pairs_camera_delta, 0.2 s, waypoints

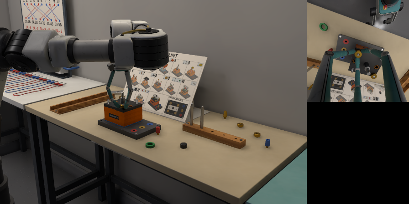R -118 12 1339, 1 95 31, -57 -25 78, 22, tips 0 -16 199, 16 10 200, -17 8 200. Base. Camera 532, -1 -95 -31

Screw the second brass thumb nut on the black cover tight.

position x=+0 y=-2 z=-1 rotation rx=-0.2 ry=-31.2 rz=-10.0 grip=+3 thumb thumb_x=+0 thumb_y=-2 thumb_z=+0 index index_x=+3 index_y=+2 index_z=+0 middle middle_x=+0 middle_y=+1 middle_z=-1 | base forward=+0 left=+0 turn_left=+0.0
